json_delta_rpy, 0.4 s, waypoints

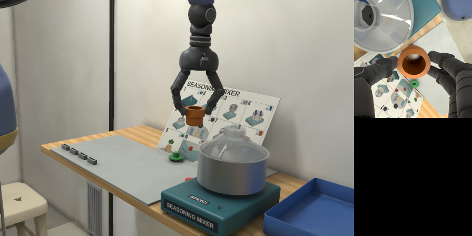R 690 -299 271, 0 1 -100, -52 85 1, 51, tips 0 -37 176, 15 36 178, -15 37 178. Base. Camera -327 -744 523, 87 43 -25, 46 -89 5

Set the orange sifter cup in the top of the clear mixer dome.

{"arm": {"position": {"x": -9.5, "y": -101.4, "z": 47.6}, "rotation": {"roll": -0.2, "pitch": 0.2, "yaw": 0.0}, "grip": 0.24, "thumb": {"thumb_x": 0.0, "thumb_y": 11.7, "thumb_z": -2.6}, "index": {"index_x": 0.0, "index_y": -8.7, "index_z": -1.3}, "middle": {"middle_x": 0.0, "middle_y": -9.8, "middle_z": -1.6}}}
